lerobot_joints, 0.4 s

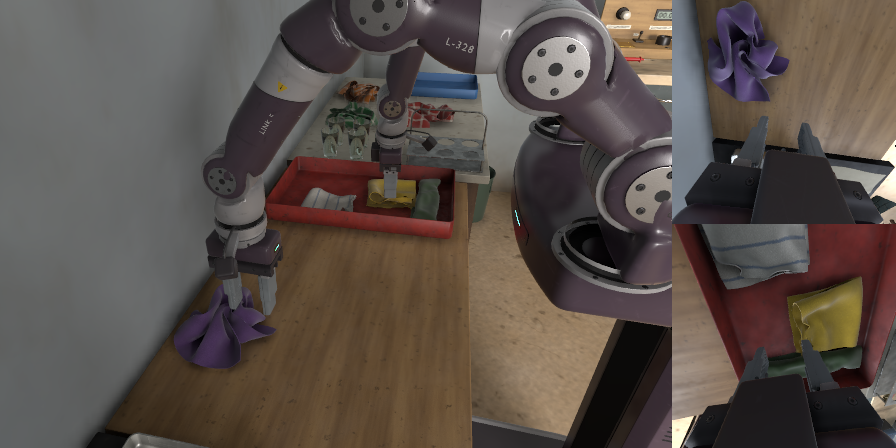R joints 18 31 45 88 -29 16 4, 393 -330 865, -1 -14 -99, 11 -98 13, 49. L joints 1 47 14 83 0 35 -91, 522 200 930, 1 0 -100, -100 -2 -1, 44. Torso joints 776. Base. Camera 251 685 1419, 23 -81 -55, -97 -26 -2
{"right_j1.pos": 18.2, "right_j2.pos": 31.1, "right_j3.pos": 45.4, "right_j4.pos": 87.8, "right_j5.pos": -29.3, "right_j6.pos": 15.9, "right_j7.pos": 3.7, "right_grip.pos": 52, "left_j1.pos": 1.5, "left_j2.pos": 46.9, "left_j3.pos": 14.1, "left_j4.pos": 83.2, "left_j5.pos": 0.0, "left_j6.pos": 35.2, "left_j7.pos": -90.5, "left_grip.pos": 47, "t1.pos": 775.6, "forward.pos": 0.0, "left.pos": 0.0, "turn_left.pos": 0.0}

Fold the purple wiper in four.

{"right_j1.pos": 9.9, "right_j2.pos": 31.3, "right_j3.pos": 40.2, "right_j4.pos": 91.2, "right_j5.pos": -14.4, "right_j6.pos": 18.0, "right_j7.pos": -1.2, "right_grip.pos": 48, "left_j1.pos": 3.5, "left_j2.pos": 47.6, "left_j3.pos": 13.9, "left_j4.pos": 82.3, "left_j5.pos": 0.0, "left_j6.pos": 35.8, "left_j7.pos": -86.8, "left_grip.pos": 44, "t1.pos": 775.6, "forward.pos": 0.1, "left.pos": 0.0, "turn_left.pos": 0.0}
